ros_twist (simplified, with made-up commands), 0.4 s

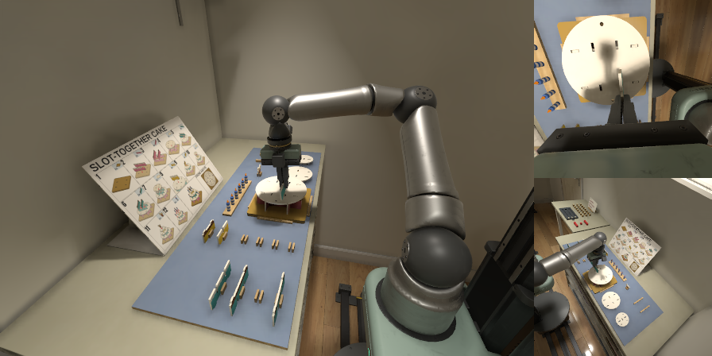R 387 -219 121, -9 1 -100, -100 2 9, 3. Base. Camera 275 419 518, 22 -84 -50, -97 -23 -3

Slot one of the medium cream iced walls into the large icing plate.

twist: {linear: {x: 0.001, y: -0.114, z: -0.040}, angular: {x: 0.00, y: 0.03, z: 0.00}}
gripper: {position: 0.000}
cmd_vel: {linear: {x: 0.000, y: 0.000}, angular: {z: 0.000}}
